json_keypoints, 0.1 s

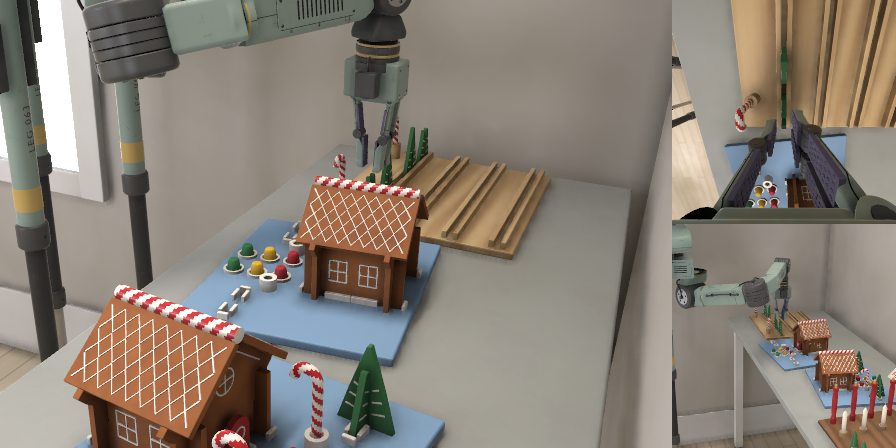R 644 17 107, 0 0 -100, 100 -1 0, 19. Base. Camera 1005 -1017 474, -34 85 -40, 92 39 3
{"arm": {"points": [643.9, 17.2, 226.9, 624.8, 17.5, 106.9, 663.4, 17.1, 106.9]}, "base": [0.0, 0.0, 0.000]}

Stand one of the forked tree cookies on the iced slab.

{"arm": {"points": [643.9, 16.6, 223.6, 624.7, 17.1, 103.6, 663.4, 16.6, 103.6]}}
